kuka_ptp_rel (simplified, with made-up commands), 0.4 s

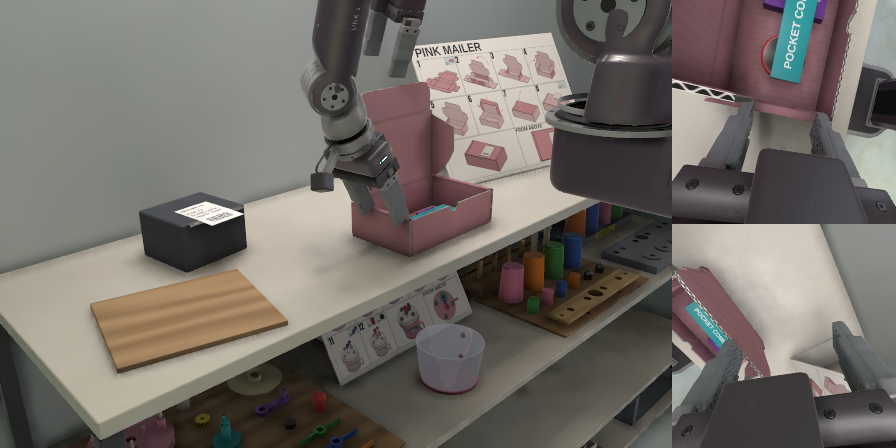R joints -21 37 2 84 -5 41 -46, 556 -9 270, 27 5 -96, 91 -34 24, 94. L joints 6 40 31 93 57 33 -147, 431 126 69, 1 -46 -89, -100 -3 1, 59. Torso joints 802. Base. Camera -221 797 404, 70 -62 -36, -67 -74 -3

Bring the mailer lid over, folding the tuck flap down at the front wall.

R: PTP_REL {A1 0.28, A2 0.29, A3 1.48, A4 1.44, A5 -0.02, A6 -3.28, A7 -0.56}
R: GRIP(94.0)
L: GRIP(59.5)
